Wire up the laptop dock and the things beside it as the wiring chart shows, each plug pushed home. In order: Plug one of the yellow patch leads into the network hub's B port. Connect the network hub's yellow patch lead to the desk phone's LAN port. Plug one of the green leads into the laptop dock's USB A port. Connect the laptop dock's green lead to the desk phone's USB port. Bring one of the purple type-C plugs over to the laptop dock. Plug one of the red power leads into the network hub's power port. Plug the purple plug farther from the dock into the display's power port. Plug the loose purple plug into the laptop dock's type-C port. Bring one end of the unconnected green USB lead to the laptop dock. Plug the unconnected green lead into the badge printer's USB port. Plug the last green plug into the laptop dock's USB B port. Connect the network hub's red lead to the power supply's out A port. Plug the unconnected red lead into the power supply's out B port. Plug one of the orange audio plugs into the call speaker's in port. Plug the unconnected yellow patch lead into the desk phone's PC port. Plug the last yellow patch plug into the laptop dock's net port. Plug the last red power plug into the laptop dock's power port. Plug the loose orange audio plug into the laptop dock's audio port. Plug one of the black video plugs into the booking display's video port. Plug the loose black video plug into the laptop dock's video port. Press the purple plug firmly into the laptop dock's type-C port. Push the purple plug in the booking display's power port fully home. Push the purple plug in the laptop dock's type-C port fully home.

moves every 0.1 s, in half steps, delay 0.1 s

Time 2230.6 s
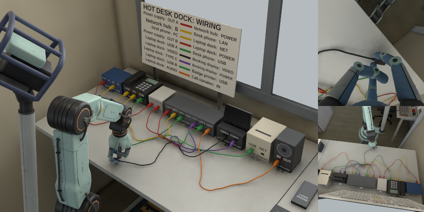C535 R441785561489599505412488545029t500528602i515509648m486517649e422674491

R508498509500522500500
R508498509500522500500i507497502m517493490
R508498509500522500500
R507498508500520500500i505498501
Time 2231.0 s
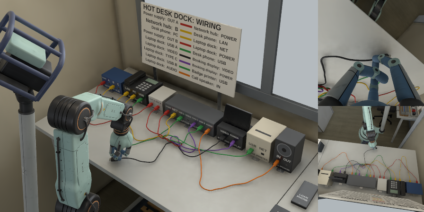C535 R443785563490599507420488559020t500528602i509507646m502514642e422674492

R505500504
hold
hold
R500494500
R500486500
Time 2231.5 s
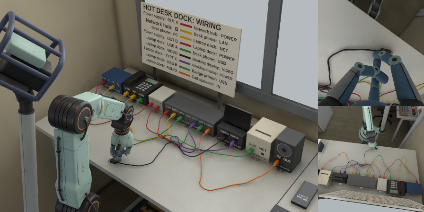C535 R444785564491599507425488565023t500528602i515505647m508512639e423674492

R500488500
hold
R500500500
hold
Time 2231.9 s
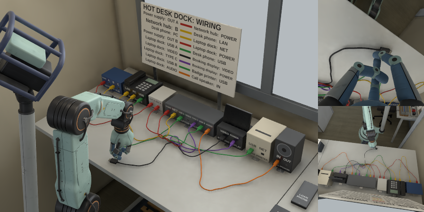C535 R444783564491599507425488565023t500528602i515505647m508512639e422674491

Ri502505500m500494500
Ri511510499m477497506
Ri511510500m478497506
Ri509507500m480501505
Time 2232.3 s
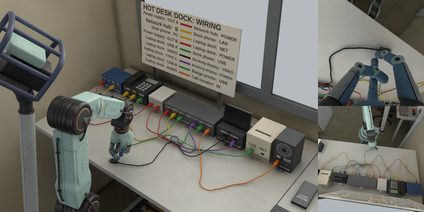C535 R444783564491599507425488565024t500528602i520511647m497508642e422674491

Ri505504500m482507503
Rm485508502
hold
hold
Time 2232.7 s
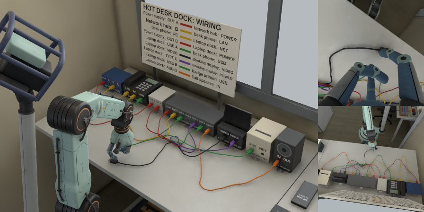C535 R444783564491599507425488565043t500528602i527516647m475514646e422674491

hold
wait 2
Ri497498500m503498500
Ri492495500m508495500
hold
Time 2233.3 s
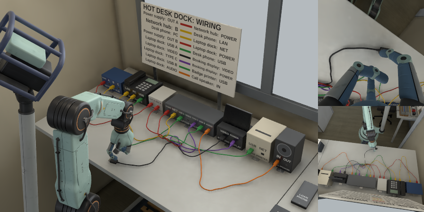C535 R444783564491599507425488565043t500528602i526515647m474515647e422674491

hold
hold
hold
hold
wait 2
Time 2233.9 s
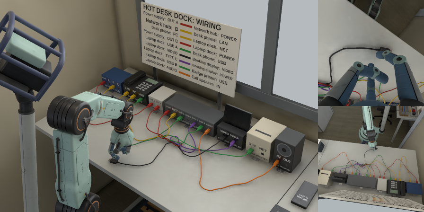C535 R444783564491599507425488565033t500528602i520511647m480511646e422674491

hold
hold
R490500503500490500500
R480498505500478500500
R475498508500464500500
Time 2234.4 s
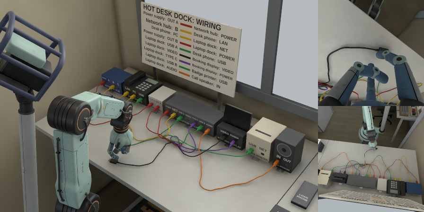C535 R442783564490599507421488560033t500528602i520511647m480511646e422674491

R473498509500456500500
R475500508500464500500
R480498505503480501500
R489498502501492502500
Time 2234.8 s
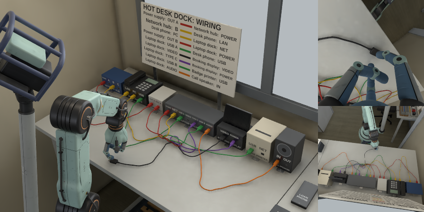C535 R437782566489599504408488537033t500528602i520511647m480511646e424674492

hold
R501500502500500500500
R500500500
hold
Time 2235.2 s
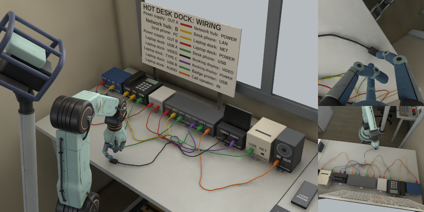C535 R436782566489599504407488535033t500528602i520511647m480511646e424674492

hold
R501508495500504500500
R505514488500508500500
R506516487500510500500
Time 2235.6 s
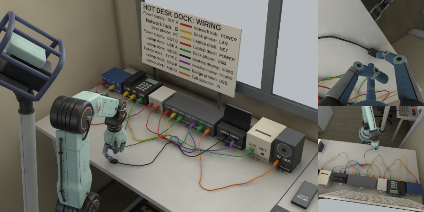C535 R436783565489599504408488537033t500528602i520511647m480511646e424674492

R506514487500510500500
R504510491
hold
hold
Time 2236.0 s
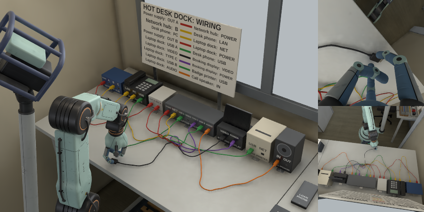C535 R437786563489599505410488542033t500528602i520511647m480511646e423674491

hold
hold
R501504502
R501508502
R500510500
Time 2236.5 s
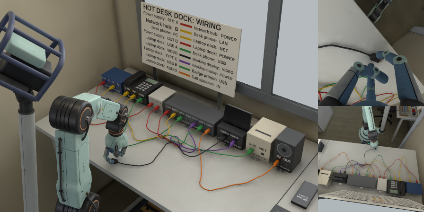C535 R437786563489599505410488542033t500528602i520511647m480511646e423674492

R500510500
R500512500
R500512500
R500510500
